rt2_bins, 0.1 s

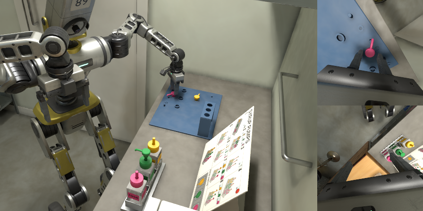R 364 -175 404, 0 0 -100, 0 100 0, 110. L 122 530 51, 0 0 -100, -94 35 -1, 42. Base. Camera 1006 -431 920, -58 55 -60, 67 74 5

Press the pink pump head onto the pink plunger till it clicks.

0 128 128 128 128 128 128 0 128 128 122 128 128 129 157 128 128 128
